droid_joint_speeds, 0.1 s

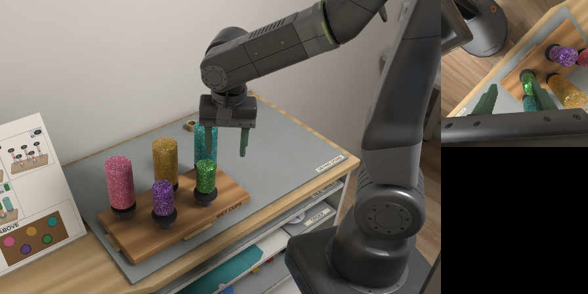R joints -54 13 109 0 57 74, 305 226 243, 0 0 -100, 34 94 0, 60. Torso joints 532. Base. Camera -401 497 839, 74 -27 -62, -32 -95 3

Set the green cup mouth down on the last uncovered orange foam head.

[-0.01, -0.02, 0.00, 0.00, 0.01, 0.01, 0.46, 0.000, 0.000, 0.000, 0.00]
